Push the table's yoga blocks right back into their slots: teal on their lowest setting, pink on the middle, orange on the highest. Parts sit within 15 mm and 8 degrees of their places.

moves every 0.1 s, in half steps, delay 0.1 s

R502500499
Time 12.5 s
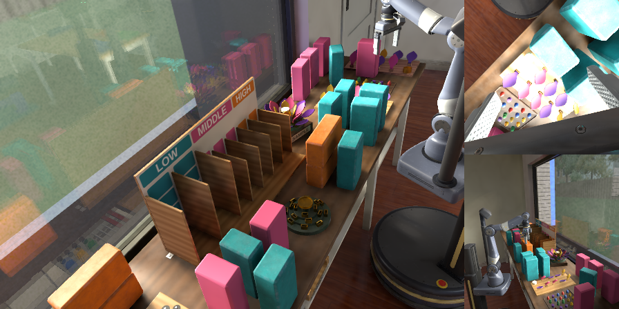C537 R650671635500600500413500450110e697642571

R502496499
R502484499e500484500
R501468502e500468500
R501456502e498458501
R502448499e497458503
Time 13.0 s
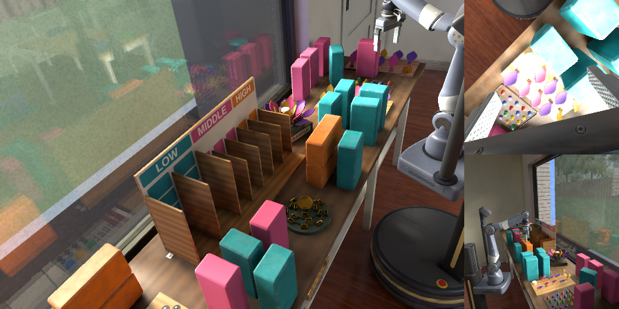C537 R650665635500600500413500450110e696636571

R502450499e499460503
R502458499e500460500
R502462499e500460500
R502462499e500460500
R501460502e500460500
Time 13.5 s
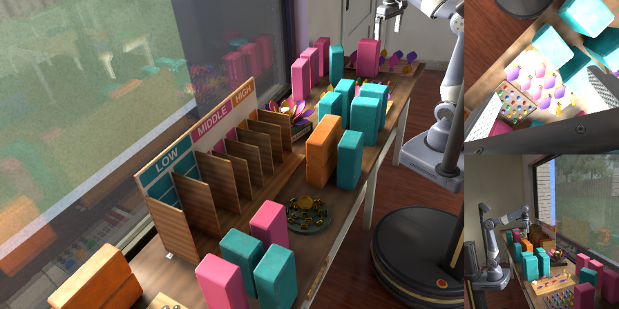C537 R650654634500600500413500450110e696627571

R501458502e500460500
R502460499e500460500
R502464499e501460497
R502474499e502460495
Re503476497
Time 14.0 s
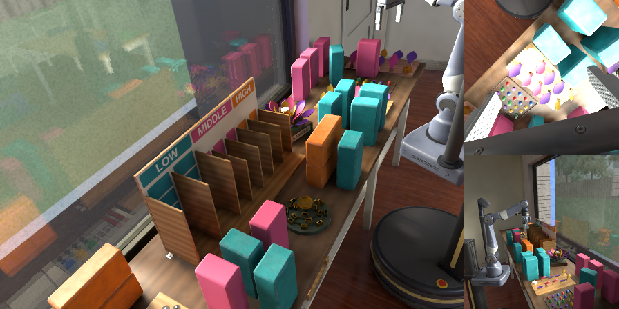C537 R650643635500600500413500450110e697614571

hold
hold
hold
hold
R506512517503500501495
R513526536505500502500
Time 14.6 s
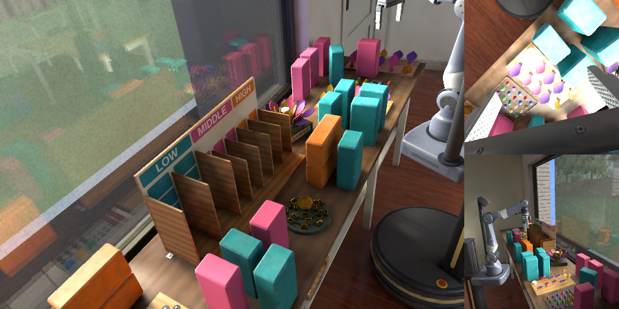C537 R650643635500600501413500450110e697613571

R522540554506502504500
R531550567508502505500
R537552574508500504500
R543548576505500502500
R544546573505502502500
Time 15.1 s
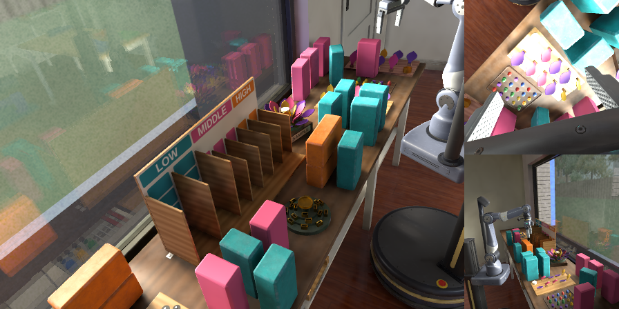C537 R656654650496600506413500451105e696613573

R548546574
R549542571
R552542573503500501500
R552542568
R552540566
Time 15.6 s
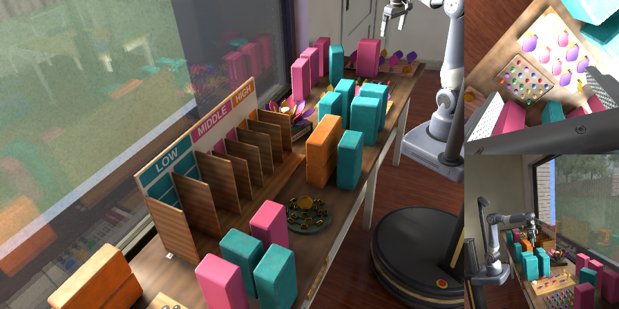C537 R670668672495599508413499451105e695615587

R540532551503502501500
R527522533
R514508514502500499500
R505500502
hold
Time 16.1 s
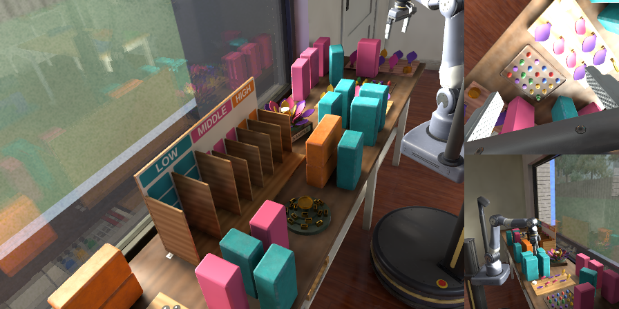C537 R678674682494599509412499452105e695617594

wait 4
R501498497
hold
hold
hold
B500499504
B500495514
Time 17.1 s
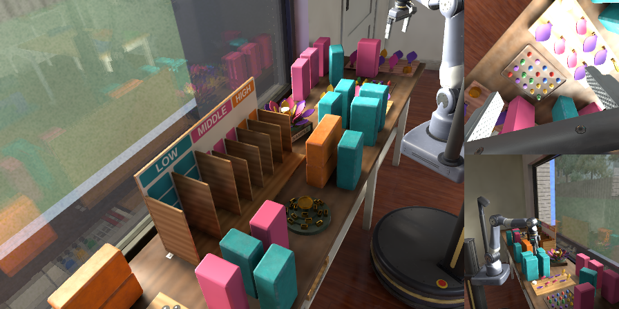C537 R677674682494599510413500451105e695617593

B500489529
B501483544
B501478557
B502476564
B502475568
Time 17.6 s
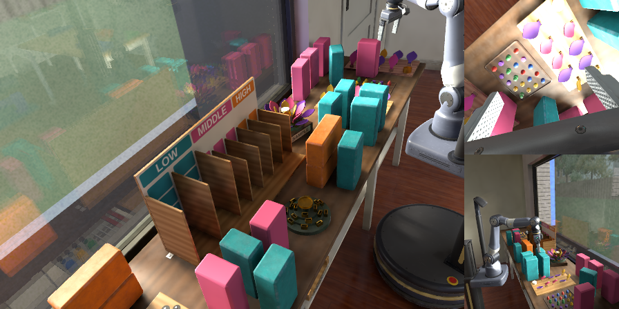C537 R665674681493599509421500439105e696617595

B502474569
B501475566
B501478558
B501482550
B501487536
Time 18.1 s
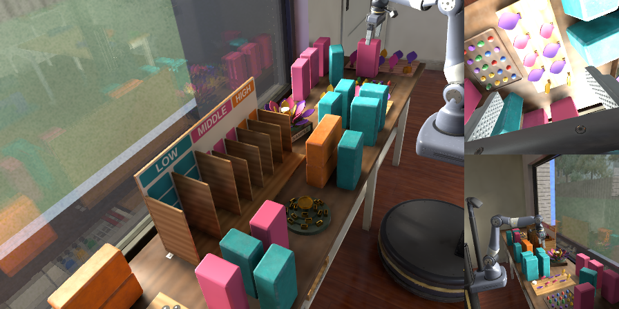C537 R646674675491599507438500421105e697617600

B501493521
B500495508
B501490500
B502478498
B504465499
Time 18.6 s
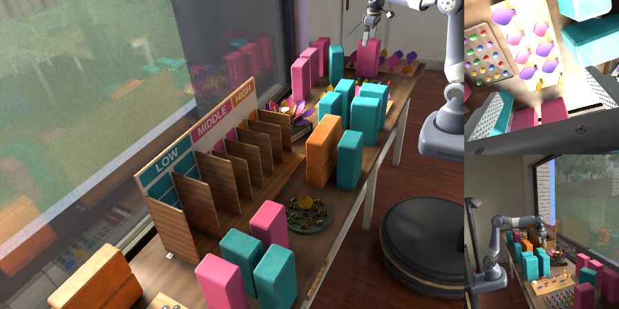C537 R644674676491599507442500418105e699617605

B505454500
B506446500
B506440500
B506439500
B506440500
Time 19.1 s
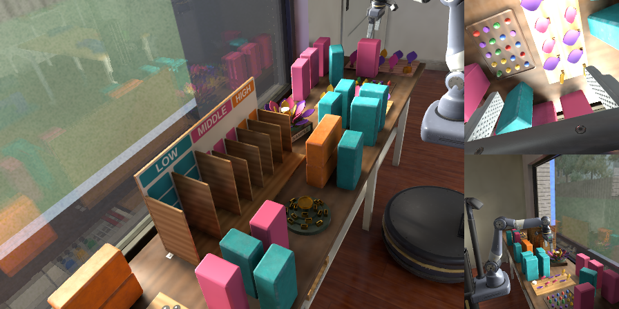C537 R657674700491599506442500418105e710617625

B506445499
B505451499
B504460500
B503473500
B502485500
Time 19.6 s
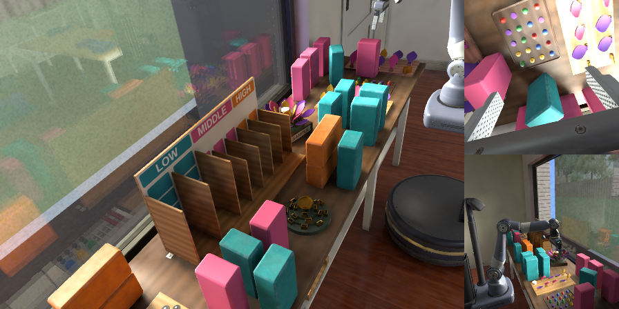C537 R670674724491599506442499418105e723617650

R498498494
hold
hold
hold
hold
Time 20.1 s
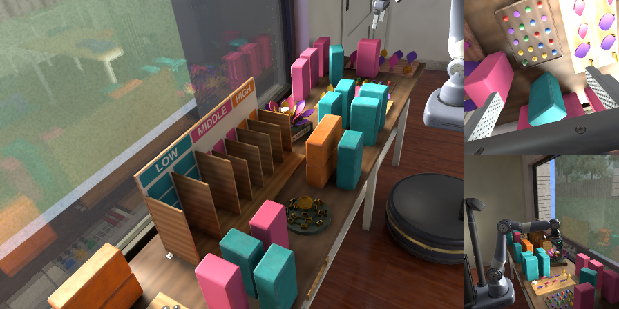C537 R671674725491599506442500418105e725617653

R506508517
R511518536
R515530558501500502500
R518538572501498504500
R523544581
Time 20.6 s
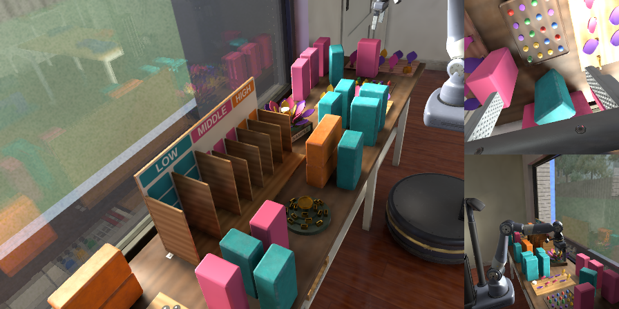C537 R673680737489599506443499418105e723620662

R525544580501500504500
R525544576503500503500
R528546577503500503500
R527548575504498505500
R527550575506498504500
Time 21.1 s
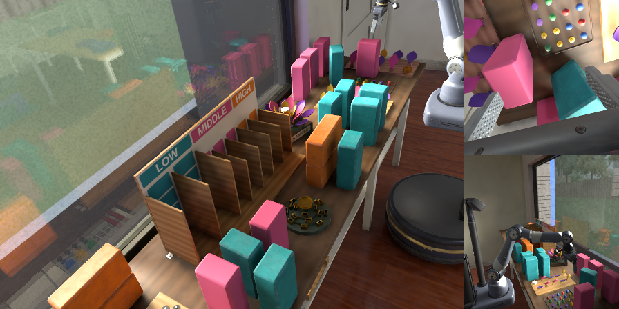C537 R679692757487599507443499418105e721626674

R529548573506500504500
R526546567506500504500
R523536551
R516524532503500503500
R507510514
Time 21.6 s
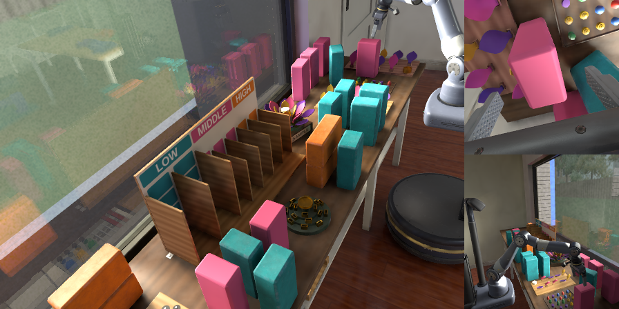C537 R686704775483598511444500417105e722635688

hold
hold
hold
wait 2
R496516501
R491534505
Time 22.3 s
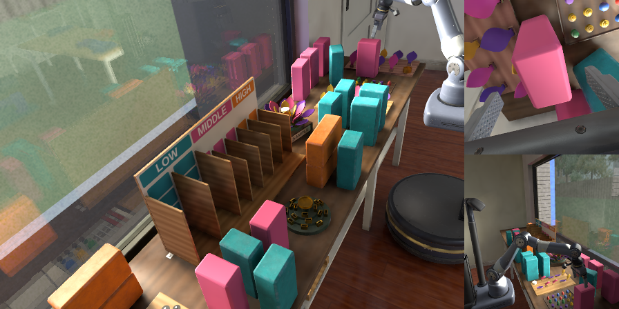C537 R686705776483598512444500417105e722636689

R486550509
R484558510
R486556507
R489548506500500500495
R493536505
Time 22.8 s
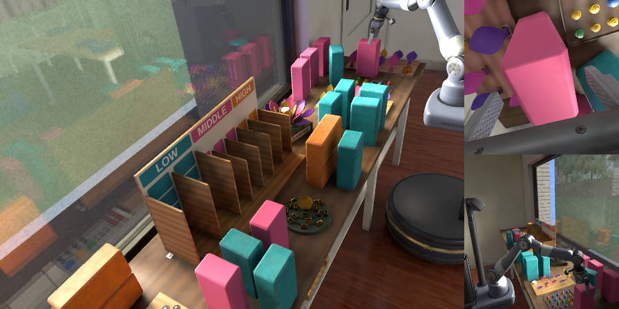C537 R682719779483598511444500417105e719642695

R498520501
R499508498
hold
hold
R502498499502500499460
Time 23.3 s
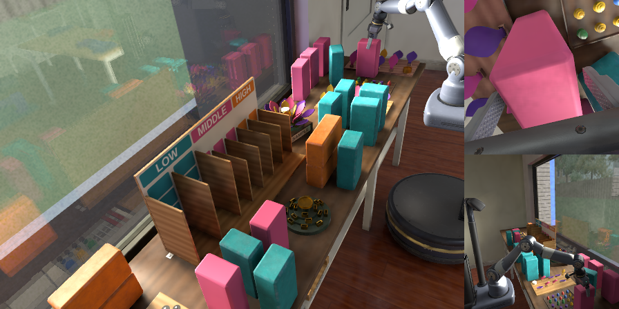C537 R681724779483598511444500417100e719643696

R502498499502500499460
R501498497500500500460
R501498497500500500465
hold
hold
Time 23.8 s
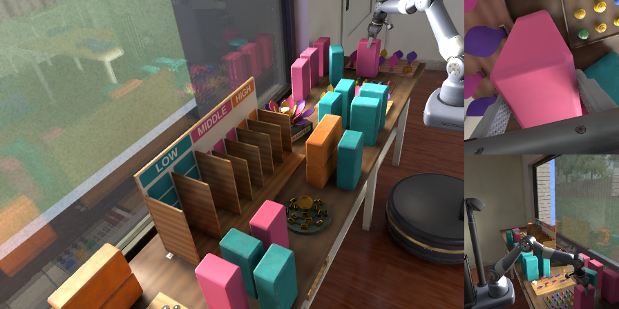C537 R682724779483598512444501417068e719643696

hold
hold
hold
hold
R500480500
R499458498
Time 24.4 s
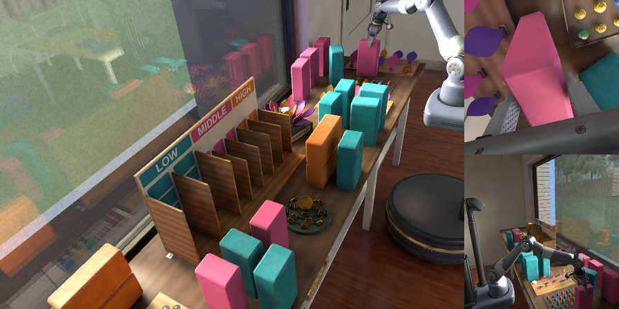C537 R682724779483598512444501417055e719643696

R495430491504496499500
R487410481506492494500
R476404468511488490500
R465412455513484484500
R459426447517480481500
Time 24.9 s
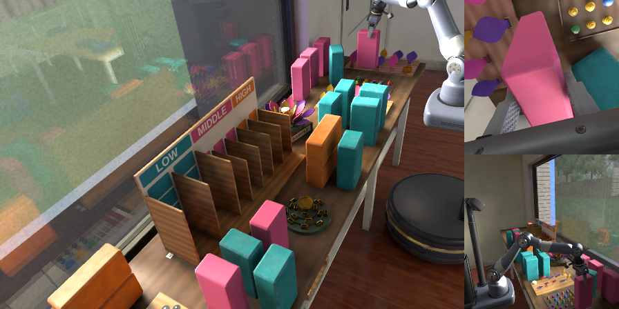C537 R678705776487598516449507414054e718637689

R456436444518476481500
R455442440519476482500
R456448437519478482500
R455452435518476481500
R456456437518476481500
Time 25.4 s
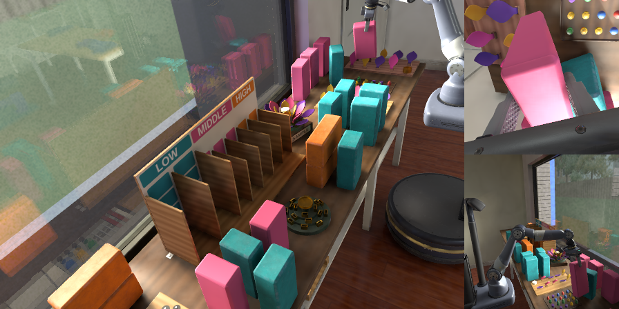C537 R666688760500595531471530409054e714627672

R457460435521476482500
R459462434522476484500
R459464434520476484500
R458466432519476482500
R458468432519476482500
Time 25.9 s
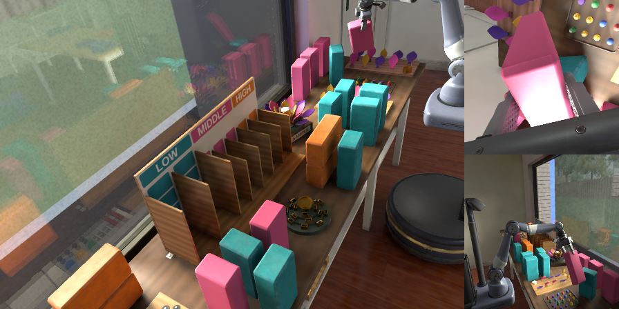C537 R654677742507586550498550414054e713621657

R460468431522476484500
R460470431522476485500
R462472431521476486500
R462474431520476484500
R462476431522476484500
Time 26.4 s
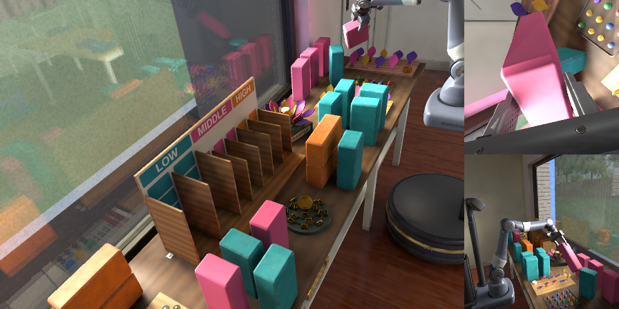C537 R643669723506573568526565428054e714618645

R463476433522476485500
R467478438521476488500
R475484449516482490500
R484490468510488492500
R493494486505494496500
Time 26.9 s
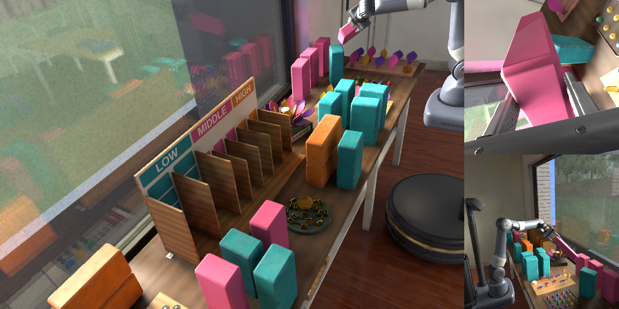C537 R632663705498558582549572450054e715617638

hold
hold
hold
R503498501503500501500
hold
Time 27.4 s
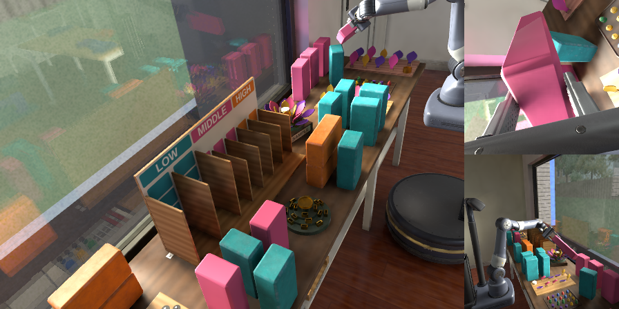C537 R632663704497556583550572452054e715617637

B499504500
B499511500
B498519500
B497527500
B496534499
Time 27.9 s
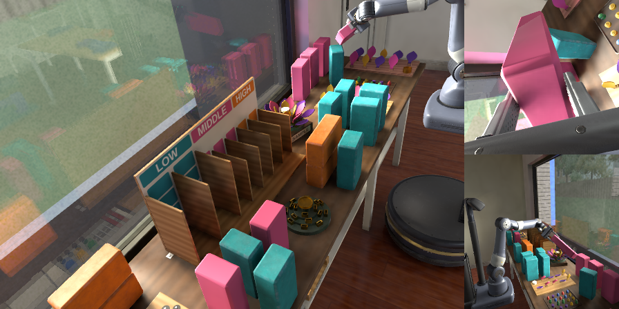C537 R629663699497556583550572452054e713617633

B495541499
R501498497 B494547500
B494553500
B494557500
B493560499
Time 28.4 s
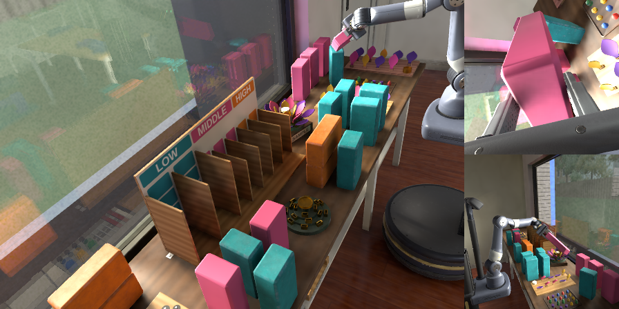C537 R617663676497556583550572452054e702617612

B492564499
B492568499
B492569500
B492570500
B492570499
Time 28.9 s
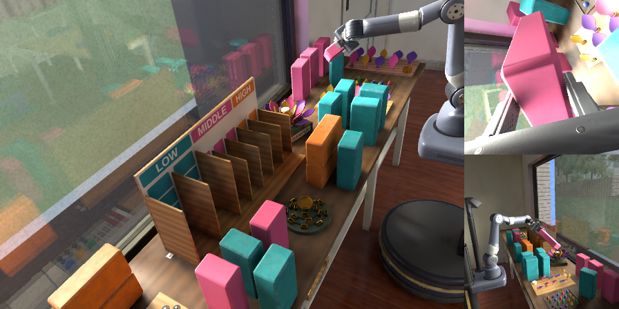C537 R600663644497556583550572452054e685617581

B492569499
B492567500
B493563500
B493561499
B493557499
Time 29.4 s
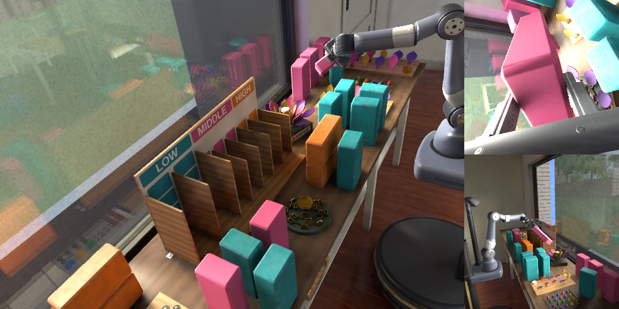C537 R583663611498556583550572452054e667617547

B494552500
B495546500
B496539500
B496534499
B497526500
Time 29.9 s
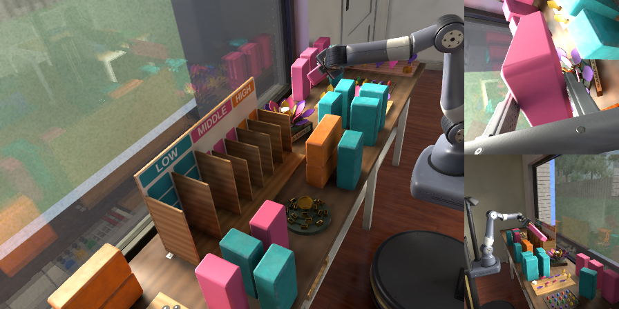C537 R570663587498556583550572452054e653617520

B498519500
B499511500
hold
hold
hold
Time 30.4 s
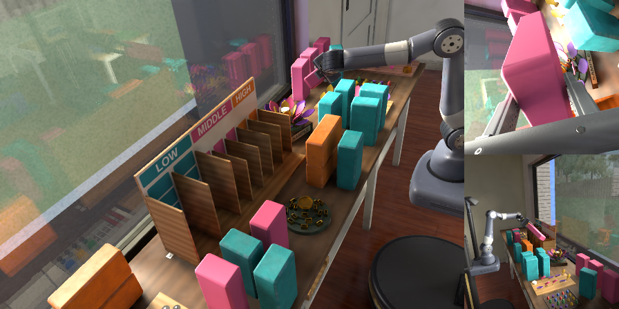C537 R567663582498556583550572452054e650617515

hold
R493504481505494496500
R484510461510488492500
R474516439513480489500
R468522422515474484500
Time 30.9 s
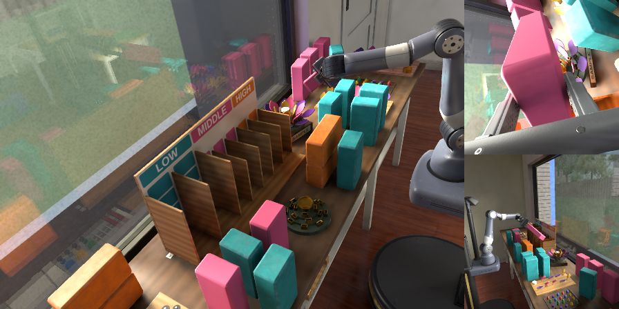C537 R564665574493551585557572461054e649617513

R465524415519472482500
R464526413519472482500
R466528412519472482500
R469528414518472485500
R470530413518472485500
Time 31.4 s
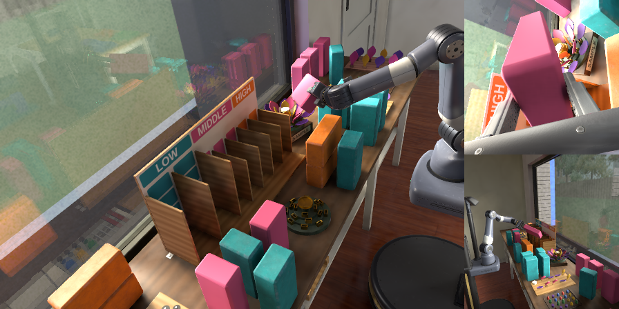C537 R554672552479539590574566489054e646618508

R473530414518472485500
R473530414518472485500
R474534411520472484500
R474538411520472484500
R477542413518472485500
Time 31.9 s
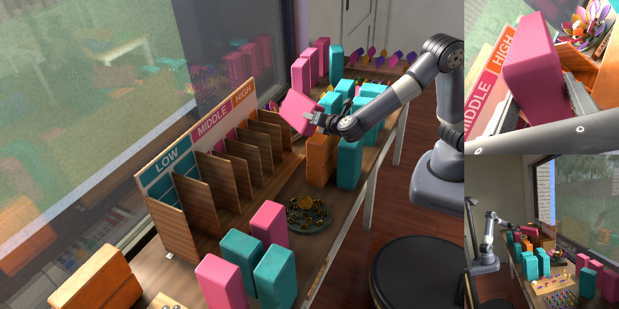C537 R546681527460528587582554521054e640621499

R479548414517472483500
R480554416519472482500
R479560418520472484500
R476566422517474483500
R470570428517474483500
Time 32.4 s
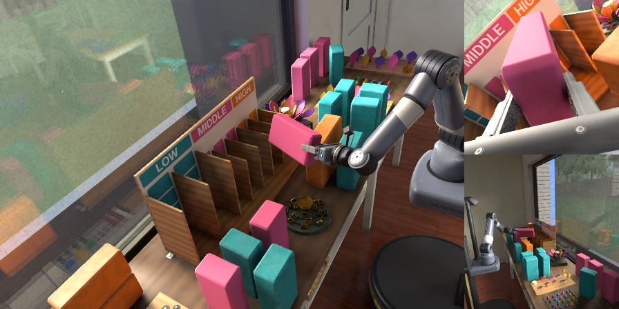C537 R539699501440521577579532553054e629629485

R465574434517472483500
R460578438517470483500
R458578443518472485500
R455580446518472485500
R455576452516474486500
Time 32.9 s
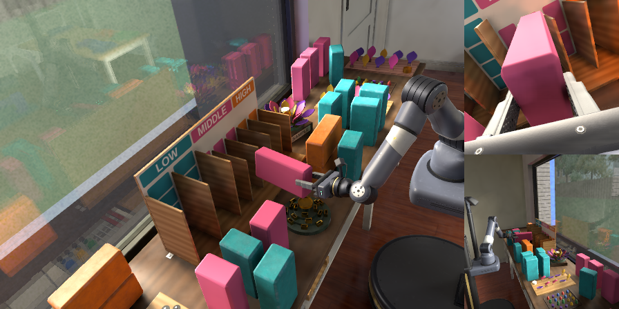C537 R527721484424520562565509576054e617643475

R464558464513478489500
R475538477508486493500
R488516491503494497500
hold
hold
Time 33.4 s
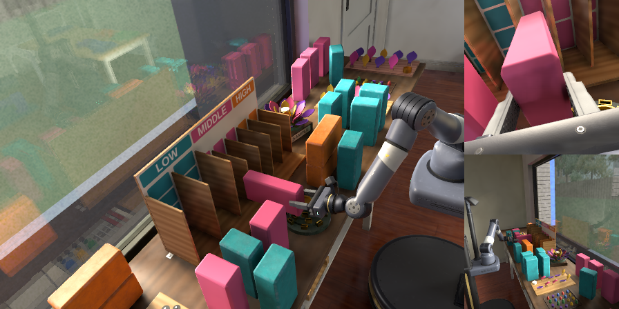C537 R521730478419521555556499583054e612650472

R503498501501500502500
R503498501
R501498502
R492496507
R482496515501500502500
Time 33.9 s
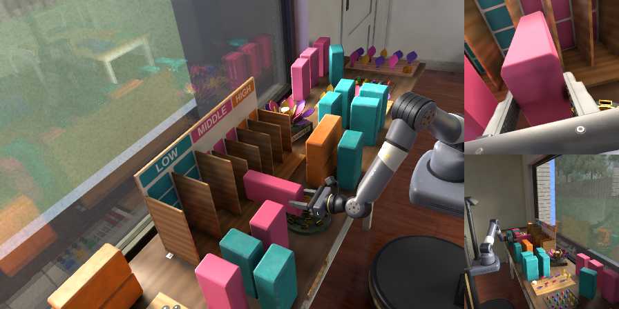C537 R521730478419521555556500583054e612650472

R471496521
R464496524
R454496532
R446502539
R441516543
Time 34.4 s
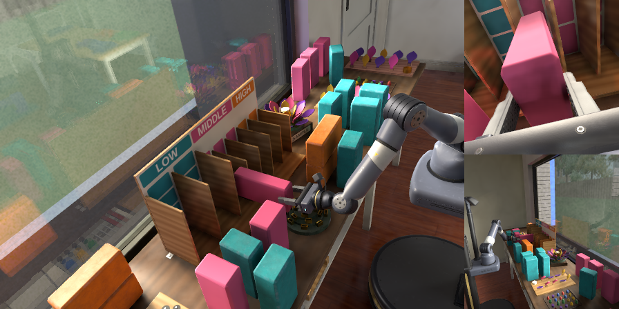C537 R510730485419520555556500583054e608653476

R439530543
R441542543
R443548542
R445550541
R443550542499498503500
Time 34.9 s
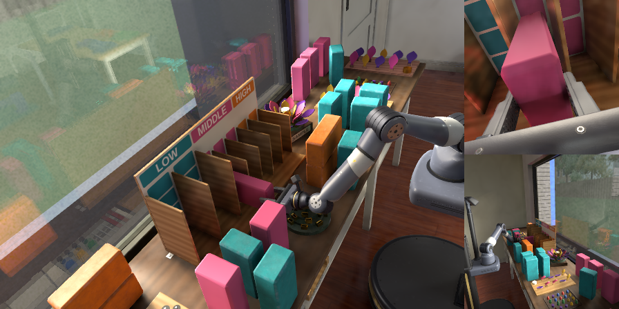C537 R493741496419520555556500583054e597666483

R442552540
R447548536
R465534526
R482518515500500500535
R493504505
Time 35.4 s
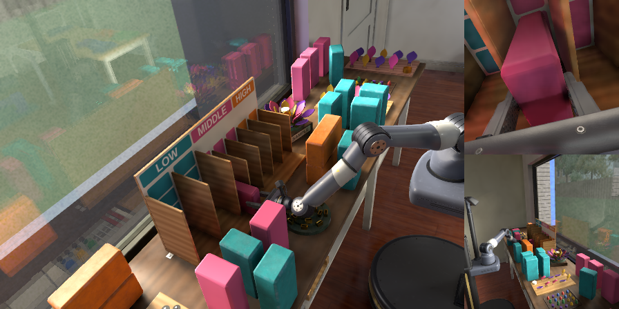C537 R480753505418520554555500583056e589684489

hold
hold
R504498501
hold
hold
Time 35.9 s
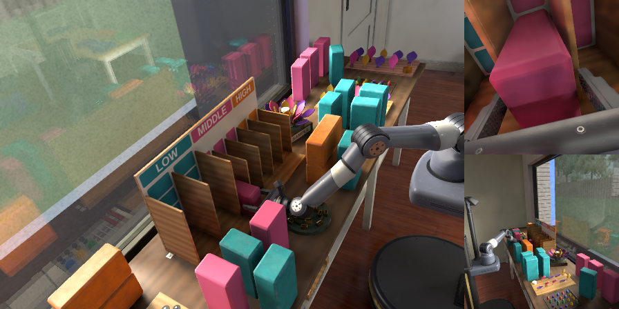C537 R479753506418520554555500583089e589686489

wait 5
R518490491
R536480481
R552464466
R560450459499496498500
R555430463499486492500
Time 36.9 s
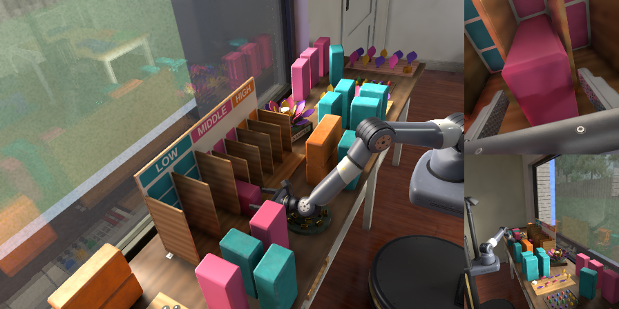C537 R487748500418520554555500584089e591678487

R541418472502478487516
R526424478500472483500
R517444481500468483500
R512452485502466482500
R508458487502466482500
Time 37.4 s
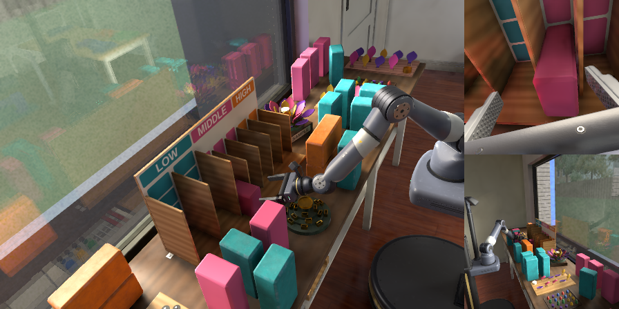C537 R495729493410533530529493595105e605649491

R506462487500466483500
R509464488500464483500
R509466490501466485500
R510466488501464485500
R509468484501464485500
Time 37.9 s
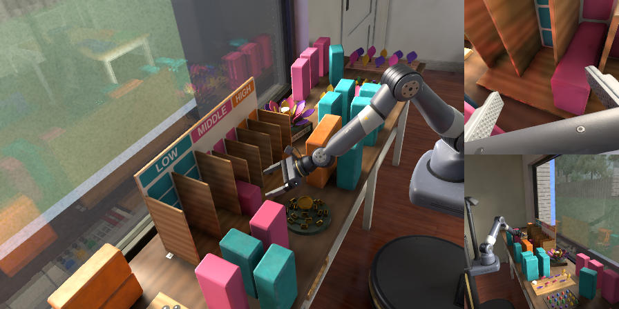C537 R497720490411545504499489599105e612640498

R508468482501464485500
R509470478501464485500
R509470473502464487500
R509472467500464487500
R508474463500464487500
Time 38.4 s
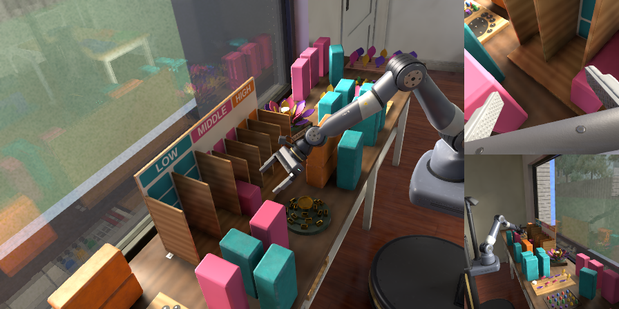C537 R499712482423558473461490591105e617635505

R508478457500464487500
R509482454500464489500
R509486450502464489500
R509488448502464489500
R511492447500464489500
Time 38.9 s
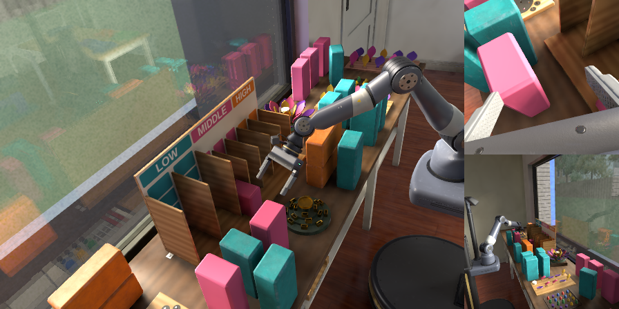C537 R501708469444567451431495573105e613638505

R511496447500464489500
R508498459501472491500
R508498474501482496500
R507496489499492498500
hold
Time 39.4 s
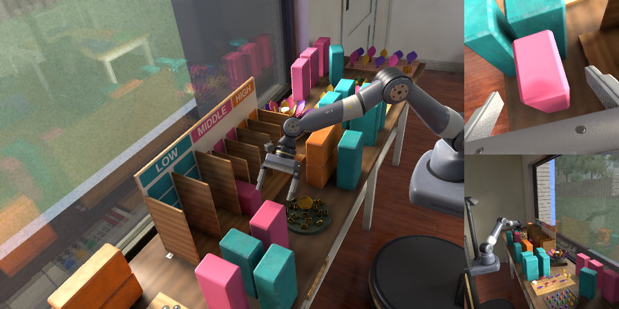C537 R502707460461571441417500556105e607644503

hold
hold
R498512490
R492528479
R487540471
R485546469
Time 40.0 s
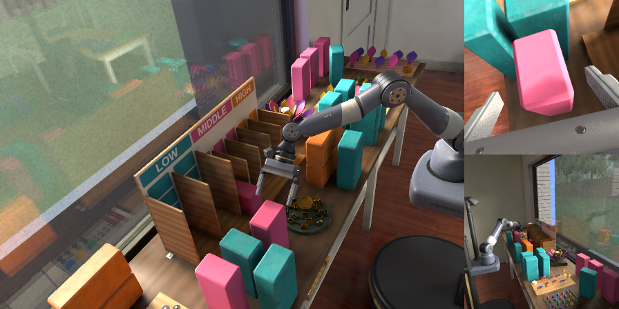C537 R500713456461571441417500556105e604648501

R482546468
R483538472501500502494
R490526478
R495514487
hold
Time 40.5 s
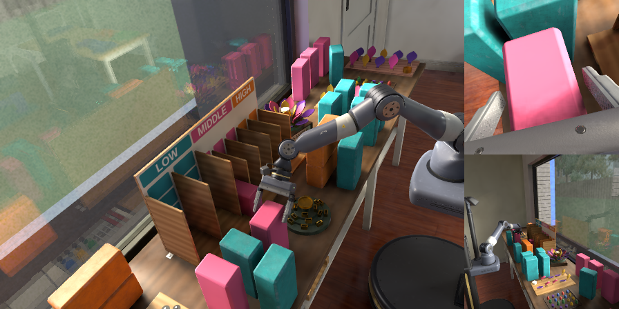C537 R496722449460571441417499556099e599656497

hold
R503496501500500500460
R503498501500500500460
R503498501500500500462
hold
